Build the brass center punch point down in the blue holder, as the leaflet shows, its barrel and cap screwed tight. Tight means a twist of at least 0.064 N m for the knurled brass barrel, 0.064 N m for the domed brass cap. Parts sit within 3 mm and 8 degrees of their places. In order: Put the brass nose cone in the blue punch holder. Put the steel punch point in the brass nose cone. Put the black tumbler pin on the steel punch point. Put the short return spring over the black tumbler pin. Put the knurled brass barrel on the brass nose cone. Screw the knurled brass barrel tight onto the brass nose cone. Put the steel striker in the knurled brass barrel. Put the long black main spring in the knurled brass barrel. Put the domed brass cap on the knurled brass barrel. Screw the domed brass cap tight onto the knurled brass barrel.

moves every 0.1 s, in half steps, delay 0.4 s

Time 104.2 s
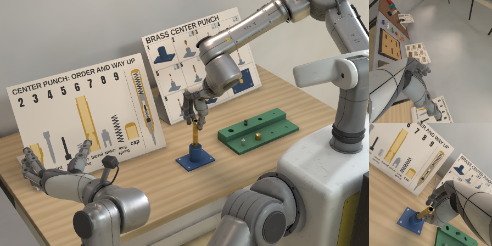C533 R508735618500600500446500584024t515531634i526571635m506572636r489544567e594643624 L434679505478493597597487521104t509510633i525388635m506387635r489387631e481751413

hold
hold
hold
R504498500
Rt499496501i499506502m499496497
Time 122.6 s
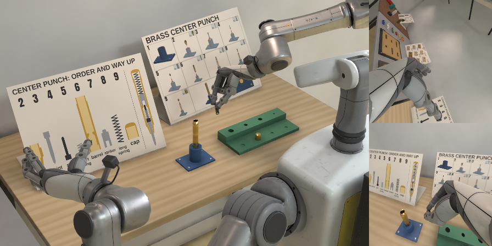C533 R521726631457586471443499582001t516536634i518559635m507547573r489545565e639658638 L435679505478493597597487521104t509510633i525388635m506387635r489387631e481751413

R490496487
R498500495
R501500498
hold
hold
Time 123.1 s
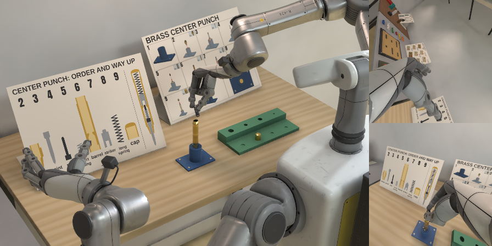C533 R507721618466590473437500578001t516536634i518559635m507547573r489545565e621652636 L434680505478493597597487521104t509510633i525388635m506387635r489387631e481751413

hold
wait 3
R504500500
hold
R504498502t500505499i500497499
hold
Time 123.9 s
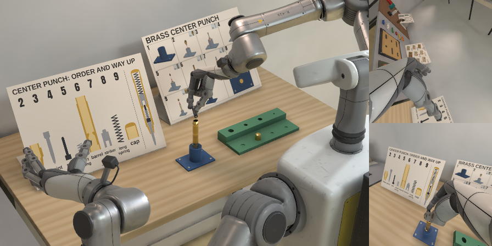C533 R506721618465590473437499578001t516536634i518559635m507547573r489545565e620652636 L434679505478493597597487521104t509510633i525388635m506387635r489387631e481751413

R504498500
hold
R503504499
R502510501501500498500
R502512501
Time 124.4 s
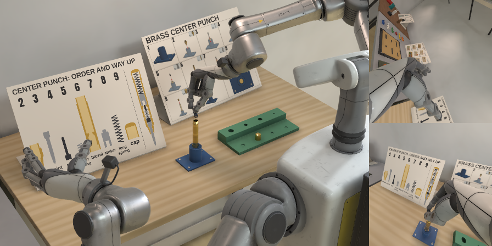C533 R506721618465590473437499578000t516537634i517559636m507547573r489545565e620652636 L434679505478493597597487521104t509510633i525388635m506387635r489387631e481751413

R503508499
R502504496
R500500496
R497500497
R499500497499500502500
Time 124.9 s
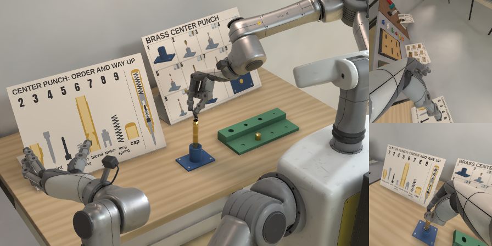C533 R506723618466590473437500578000t516537634i517559636m507547573r489545565e619652636 L434679505478493597597487521104t509510633i525388635m506387635r489387631e481751413

R504500500494500510500
R511500505486500518500
R516502509482500523500
R519506512479500524500
R517508511481500525500
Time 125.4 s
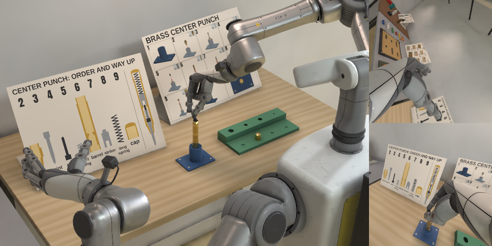C533 R505724617465590472437500578000t516537634i517559636m507547573r489545565e618653636 L434680505478493597597487521104t509510633i525388635m506387635r489387631e481751413

R513506510484500522500e538530512
R509506504490500513500
R506506500
R503508499
R502512501
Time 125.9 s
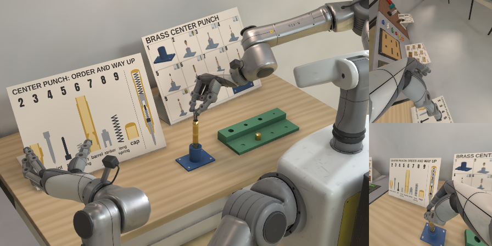C533 R508725619449576459437499578000t516537634i517560636m507547573r489545565e629662640 L435679505478493597597487521104t509510633i525388635m506387635r489387631e481751413

R502516501
R502518501
R503516499
R503512499
R503506499
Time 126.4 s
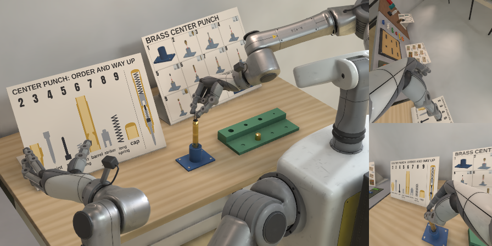C533 R508727620446572457437499578000t516537634i517560636m507547573r489545565e632665641 L434679505478493597597487521104t509510633i525388635m506387635r489387631e481751413

hold
hold
Rt500503499i501497499
Rt500501500i500499500
Rt500499500i500501500
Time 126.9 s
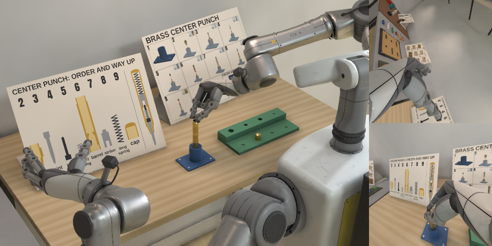C533 R508731620446572457437499578000t516537634i517560636m507547573r489545565e631667642 L434679505478493597597487521104t509510633i525388635m506387635r489387631e481751413

hold
Rt500499500i500501500
Rt500499500i500501500
Rt499497500i499503500
R504496500t499494500i499508500m500500502r500500502
R509486504t499494500i499509500m500499503r500499504
R516474509t499497500m500499504r500499505
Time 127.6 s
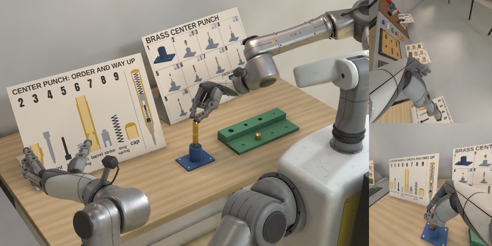C533 R508731620446572457437499578002t516535634i517561636m507547573r489545565e631667642 L434679505478493597597487521104t509510633i525388635m506387635r489387631e481751413

R519464512m500499503
R519462512t500501500m499500502r500500502
R512474507m499501502r500500501
R506488502499500502500t500501500r500500501
Rm500501502
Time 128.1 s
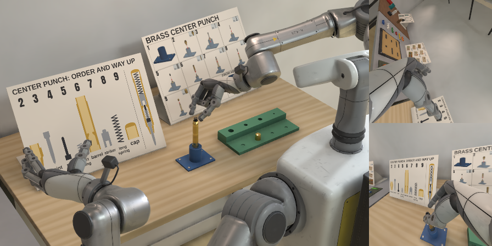C533 R509728621446572457437499578012t515529634i517569636m507546576r489544569e633666642 L434679505478493597597487521104t509510633i525388635m506387635r489387631e481751413

hold
hold
Rt499496501i500506501m500500504
Rt497484502i501518502m499505524
Rt495470501i504531501m498529547
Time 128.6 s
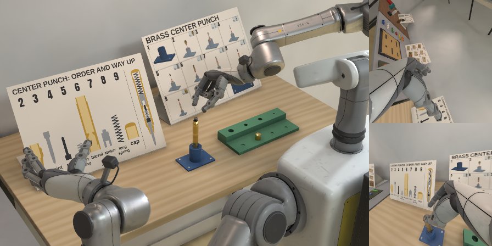C533 R511723622445572457438499578012t515530634i516571636m506547579r489544571e636663640 L434679505478493597597487521104t509510633i525388635m506387635r489387631e481751413

Rt495466498i508533498m498553548
Rt496474497i506520498m500560530
Ri505512498m502533509
Rm502518500
hold
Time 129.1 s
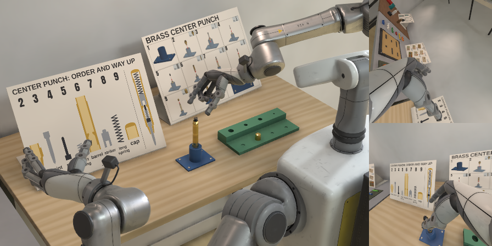C533 R511723622445572457437499578052t512509636i519595638m505560617r489544571e636663640 L434679505478493597597487521104t509510633i525388635m506387635r489387631e481751413

R506498500t500503501i501500500m501499500
R518492508502498496500t501507501i501497500m500491500
R532488516506496492500t502510501i500494500m500488500e524482490
R555498525513494484500t502511500i500492499m500489500
R571516532517492479500t502509500m500489500
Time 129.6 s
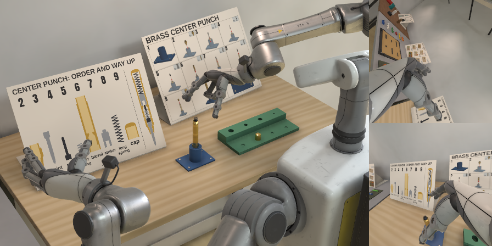C533 R511723622445572457437499578104t509490633i525610636m506611635r489544571e636663640 L434679505478493597597487521104t509510633i525388635m506387635r489387631e481751413

R578532532521488476500t501509500i500494499m500489500
R572538530524488473500t502509500i500493500m500489500
R565542527524488473500t502510500i500490500m500489500
R562542524524488473500t502509500i500489500m500489500e514496493
R562546524526488474500t502510500i500489500m500489500e512492492
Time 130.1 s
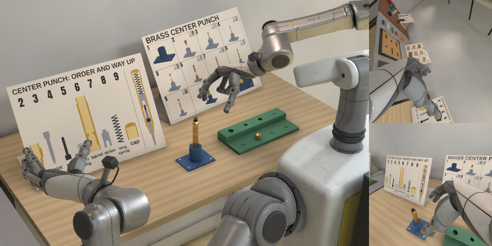C533 R524724628457582463434499575077t511504634i525601635m507594635r489544571e645660638 L435679504478492597597487521104t509510633i525388635m506387635r489387631e481751413

R560546523528490475500t502509500i500489500m500490500
R562550522527490477500t502509500i500489500m500495500
R562554522525490476500t502509500i500489500m500496500
R557552519521490481500t500502500i500499500m500497500
R548546516517492485500t501512498i500495499m500492498r500500498
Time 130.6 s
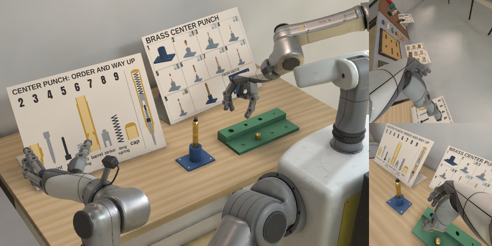C533 R541737636481596479426499567046t513519634i525585635m507577635r489544571e652660636 L435679505478493597597487521104t509510633i525388635m506387635r489387631e481751413

R532532511513496490500t500501500i500498500m501500500r500500501
R519520506507498494500i500499500m500501500r500500501
R510512502503500497500t500509498i500495499m500498499r500500499
R506506500t500499500i500499500m500502500r499500500
Rt500502500m500500499r500500499
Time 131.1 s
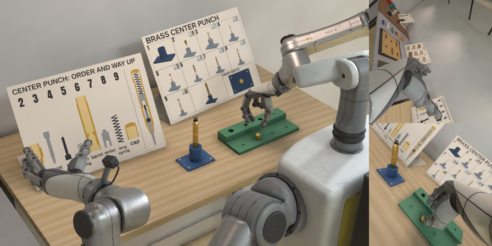C533 R556750642498600497421500561025t515530634i525575635m507568635r489544570e656662635 L435679505478493597597487521104t509510633i525388635m506387635r489387631e481751413

R503500499t499495501i500501501m500503501r500500501
hold
hold
hold
hold
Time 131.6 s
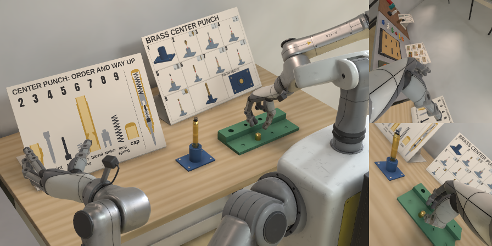C533 R558753643500600500421500561024t515531634i525572635m507571635r489544571e656663636 L435679505478493597597487521104t509510633i525388635m506387635r489387631e481751413

hold
R501498498
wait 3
R501512498
R501528498
R501538498e480512511
R502538501
R503528499
R503520499
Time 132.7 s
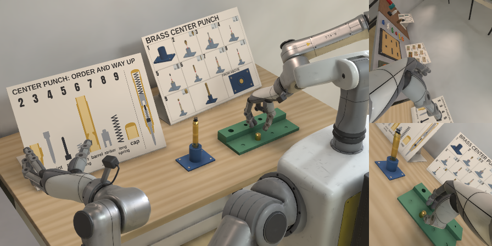C533 R557754643500600500421500561025t515530634i525572636m507571635r489544571e655663636 L435679505478492597597487521104t509510633i525388635m506387635r489387631e481751413

R503510499m500501500
R502508501
Rm500504501
R501504503501500498500m500505502
Rm500506502
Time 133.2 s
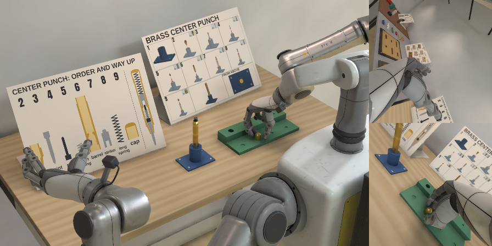C533 R558762642500600500421500561024t515530634i525572636m507569634r489544571e652666638 L435679504478492597597487521104t509510633i525388635m506387635r489387631e481751413

R502502501m500507502
Rm500508502
Rm500509503
Rt500501500i500498500m500504502
Rt501504500i500495500m500498501
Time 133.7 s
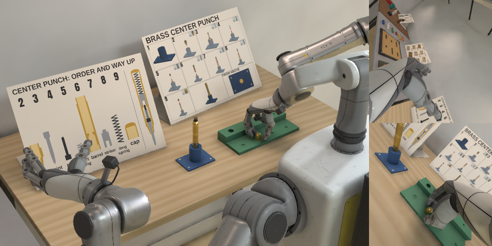C533 R558763642500600501420500561024t515530634i525572636m507568634r489544571e651667639 L435679504478492597597487521104t509510633i525388635m506387635r489387631e481751413

Ri500495500m500497501
Rt501504501i500495500m500496501
Rt500503500i500495500m500497500
Rt501504500
Rt500505498i500497499m500497498
Rt501514496i499494498m500493497r500500497
Rt501517494i499493497m499491496
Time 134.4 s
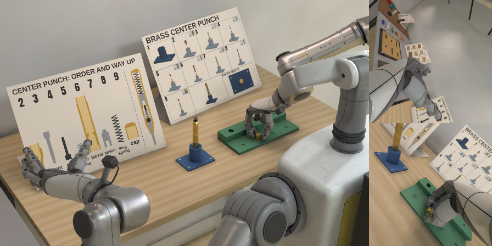C533 R557763643500600500420500561015t516534634i525566636m507565636r489544571e651667639 L434679505478493597597487521104t509510633i525388635m506387635r489387631e481751413

Rt501515495r500500497
R501496498500498500500t501514495i499493497r500500497
R499478497500496500500t501514496r500500497
R493458495500494500500t501514496m500491497r500500497
R474436485503488499500t501515495r500501497
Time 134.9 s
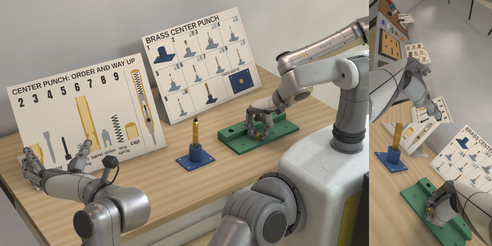C533 R557763643500600500421500561009t516537633i526563635m506563635r489544569e651667639 L435679505478493597597487521104t509510633i525388635m506387635r489387631e481751413

R452424474505482498500t501515495i498493498r500501497
R437422465506474496500t500514495m500492496r500501497e450458494
R429426462509470495500t500513496i498494498r500501497e441458495
R424430460509468495500t500512496e436466497
R423434457508468497500t500512496m500493497r500501499e439468496
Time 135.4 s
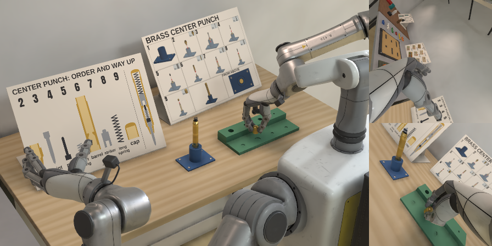C533 R554753641501600502417500555009t516537634i526563635m506563635r489544564e651663637 L435679505478492597597487521104t509510633i525388635m506387635r489387631e481751413

R421438456509466499500t500513496r500501499
R422440454509466499500t500513496
R420446454509468499500t500513496
R419452455507470499500t499513496
R426464460506476500500t499513496e430490492
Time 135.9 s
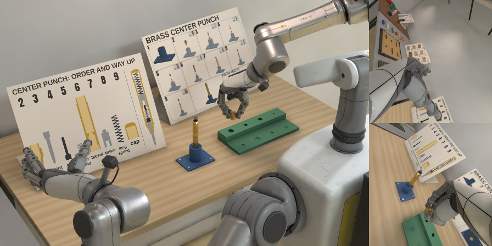C533 R534735631504599510405501531009t516537634i525563635m506562635r489546561e637653636 L434679505478493597597487521104t509510633i525388635m506387635r489387631e481751413

R438476466506482502500t499513496
R459490474503488503500t499513496
R478504484501494503500t499512496i500494498
R493508495t499512496
Rt499512496
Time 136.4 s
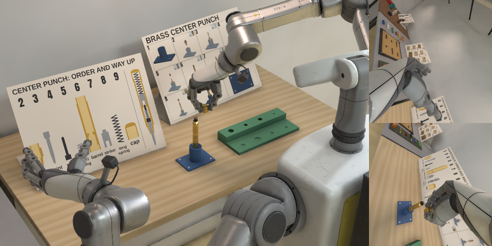C533 R513723620502598518400501505009t516537634i525563635m506562635r489546560e618649634 L434679505478493597597487521104t509510633i525388635m506387635r489387631e481751413

R502502501t499512496i499495498
R503500499t498512496
R503500499500498500500t498512496
Rt498513496
Rt498513496
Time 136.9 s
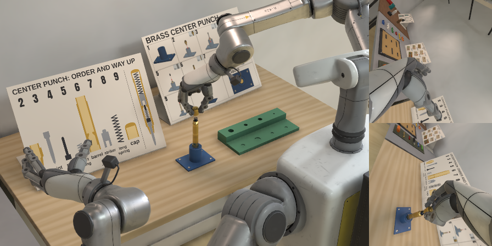C533 R508724618500598519400500501009t516537634i526562635m506562635r489546560e612649634 L435679505478493597597487521104t509510633i525388635m506387635r489387631e481751413

Rt498513495m500492496
Rt498513495
R503506497t498513496
R503514497502502501500t498515495i498493498
R503514499t499517495m500491496
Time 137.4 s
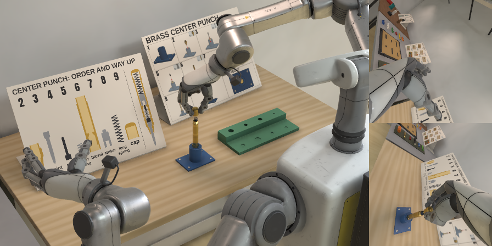C533 R508724617500598519400500500009t516537634i526563635m506562635r489546560e612650634 L434679505478493597597487521104t509510633i525388635m506387635r489387631e481751413

R503508499t499517495
R503506499t498517495
R503506499t498515495
R503506499t498513496i499494498m499493497
R503506497t498511496i499495498
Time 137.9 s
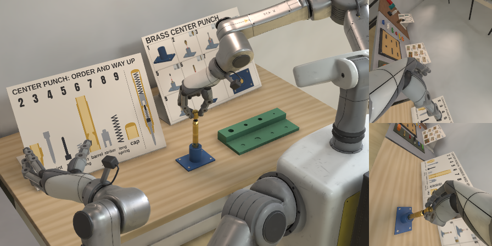C533 R508727617500598520400500501009t516537634i525563635m507562635r489546560e611650634 L434679505478493597597487521104t509510633i525388635m506387635r489387631e481751413

R503504497t497510496m500494497
R503502497t497509497i499496499
R502500501t497511497
R503500503t498515495i499494498m499492496
R504500506497500501500t498515495
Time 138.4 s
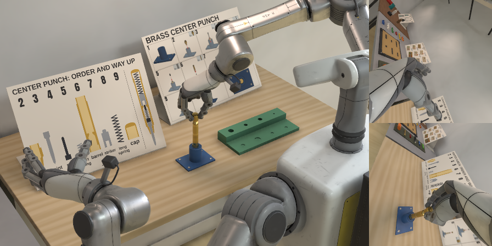C533 R508729617500598519400500501009t516537634i525563635m506562635r489546560e610650634 L434679505478493597597487521104t509510633i525388635m506387635r489387631e481751413

R504500506494500500500t498514496
R503500508489500500500t497513496
R502500505482500501500t497513496
R502502505478500502500t497513496m500493497
R503502503480500502500t497513496i499495498
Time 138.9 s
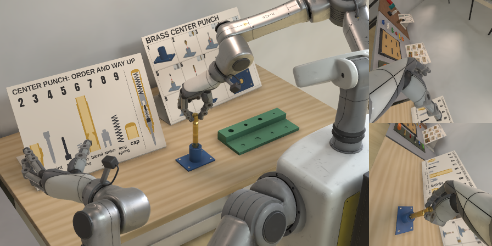C533 R508729618500598518400500501009t516537634i525562635m506562635r489546560e611651634 L434679505478492597597487521104t509510633i525388635m506387635r489387631e481751413

R504504502485500500500t497513496
R504504502491500501500t497513496
Rt497513496
Rt497513496
R503500499t497513496
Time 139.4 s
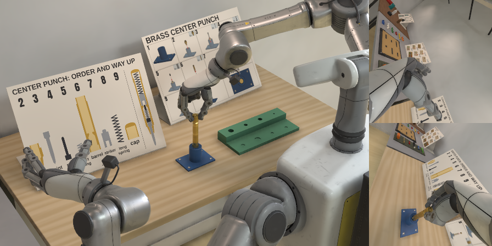C533 R508730618500600503400500501009t516537634i525562635m506562635r489546560e614659638 L435679505478493597597487521104t509510633i525388635m506387635r489387631e481751413

Rt496513496
Rt496513496
Rt496513496
R504500500500508500500t496513496
R504500500500522500500t496513496e490464483
R503500497500546500500t496513496
R503500497500570500500t496513496
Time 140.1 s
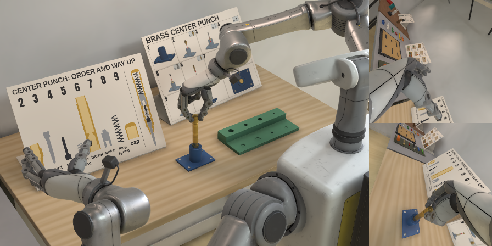C533 R508731618500600500400500501009t516537634i525562635m506562635r489546560e615661640 L434679505478492597597487521104t509510633i525388635m506387635r489387631e481751413

R502500496500588500500t496513495
R501500498501602498500t496514495
R501500498501610498500t496514495
R500500500503616499500t496515495i499494498m500492497e394462428
R500500500503616499500t496517494i499493498
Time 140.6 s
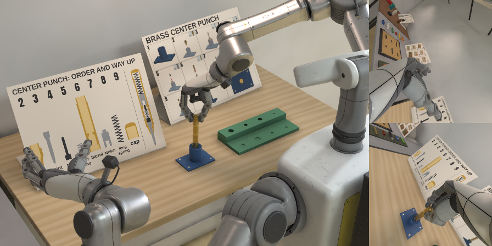C533 R508731618500600499408500539009t516537634i525562635m506562635r489546560e610649633 L435679504478492597597487521104t509510633i525388635m506387635r489387631e481751413

R501500498503616497500t496517494m500491496
R502500496502616496500t496517494
R501500498501616498500t496516495e408530455
R501500498501616498500t496515495i498494498m500492497
R501500498499616497500t495515495
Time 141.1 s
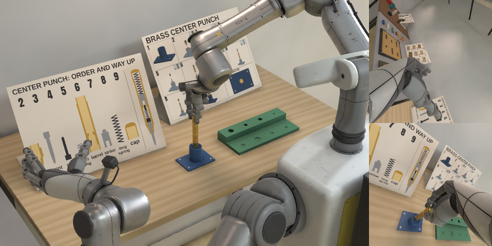C533 R508731618499600499482501598009t516537634i526562635m506562635r489546560e588637617 L434679505478493597597487521104t509510633i525388635m506387635r489387631e481751413

R501500498498616499500t495514495i499495498m500493497
R501502498498616499500t495513496
R503502499498616499500t495513496i499495498m499493497e466564510
R502500501498616499500t495512496i499496499
R502500501500614500500t495513496m499494497
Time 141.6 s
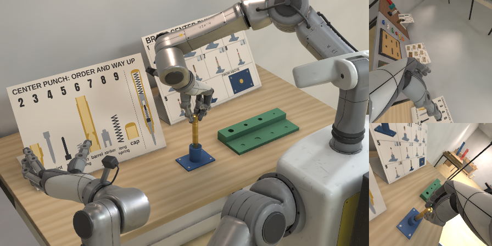C533 R507731618500600500576500565009t516537634i525562635m507562635r489546560e568645608 L434679505478493597597487521104t509510633i525388635m506387635r489387631e481751413

R504500502499614502500t495513496
R504500502497616501500t495513496
R504500500497616503500t495512496e549516553
R504500500497616503500t495512496
R504500500497616503500t495512496
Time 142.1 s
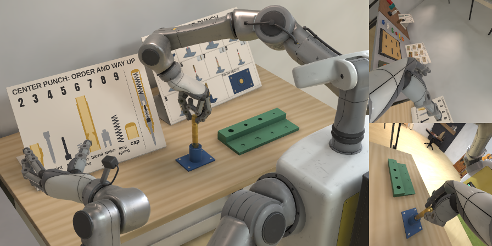C533 R507731618500600501594500467010t516536634i526562635m506562635r489546560e562659612 L434679505478493597597487521104t509510633i525388635m506387635r489387631e481751413

R504500502497616503500t495512496e593474547
R504500502498616504500t495513496i499495498
R504500500498616504500t494513496
R505500498498618504500t494513495
R504500500498618504500t494514495m500493497e587442499
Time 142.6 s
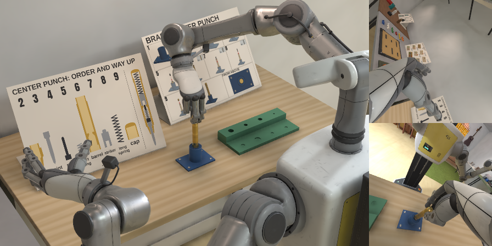C533 R507731619501600501520501402009t516537634i526563635m506562635r489546560e576661625 L435679505478492597597487521104t509510633i525388635m506387635r489387631e481751413

R504498500498616504500t495514495i499495498
R505498498498616504500t495516495i499494498m500492497
R504500495500616504500t495517494i498493498
R504498495501610503500t495518494
R502498496501586503500t495517494
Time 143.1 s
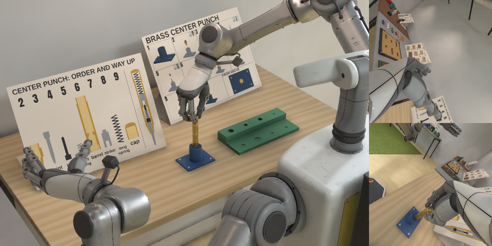C533 R508731619502600501425502434009t516537633i526562635m506562634r489546560e600648630 L435679505478492597597487521104t509510633i525388635m506387635r489387631e481751413

R500498500501558503500t495516494
R504500502502540501500t494515495e475470457
R506500502503524499500t494514495i499494498m500493497
Rt494514496
Rt494513496
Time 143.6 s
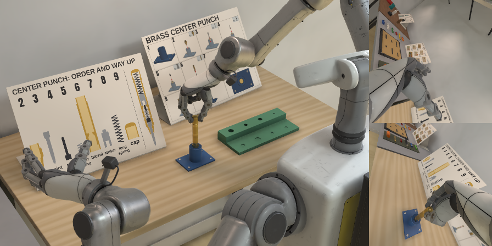C533 R507731618500600499402500517009t516537634i525563635m507562635r489546560e602627614 L434680504478492597597487521104t509510633i525388635m506387635r489387631e481751413

R503500499t494513496i499495498
Rt494513495m499494497
Rt495511496i499496498m500495498
Rt497505498i500498499m500497499
Rt500500501i500500501m501500500
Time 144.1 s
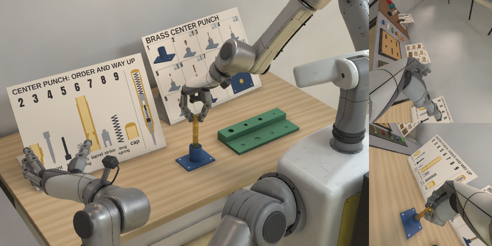C533 R508731618500600500405500531009t516536634i525562635m507562635r489546560e598622607 L434679505478493597597487521104t509510633i525388635m506387635r489387631e481751413

R503498499500498500500t500499500i500501500m500501500
R503498499500496500500
R504500502500486500500t500500499i500501500m500501500
R504500502500470500500t500499500i500502500m500502500
R502498501500442500500t499496500i500504500m500504500
R502498501499412502500m500504500e523556564
R503500503497394501500t500498500i500503500r500499501e509568567
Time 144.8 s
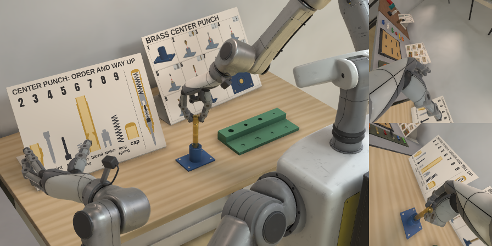C533 R508731618500600500404500529013t516534634i525564635m507564635r489546560e598622607 L434679505478492597597487521104t509510633i525388635m506387635r489387631e481751413

R502498501497386501500m500502500r500498505e494588571
R502498501500384500500i500501500m500502500r500497507e476606572
R504502506498386499500r500498507
R504502506498386499500i500501500r500499506
R500500500498384499500r500500504
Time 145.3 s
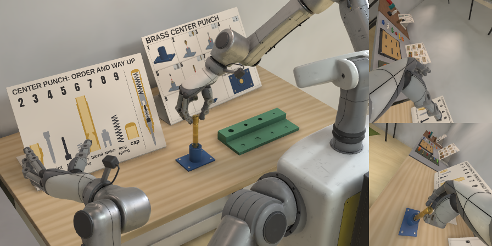C533 R508731618500600501408500461021t515531634i525568635m507568635r489546561e603633620 L435679505478493597597487521104t509510633i525388635m506387635r489387631e481751413

R499498497499384497500
R502500496500384496500
R502500496502384496500r500500501e394542454
R502498496501386498500
R502498496501386498500
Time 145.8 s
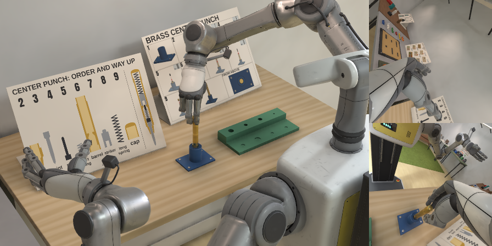C533 R507731619499600500486500401022t515531634i525570635m507570635r489543570e590654630 L434679505478493597597487521104t509510633i525388635m506387635r489387631e481751413

R502500496502384496500e429500436
R502498496503384497500
R502496494503384499500
R502496494503384499500
R503498497503384499500
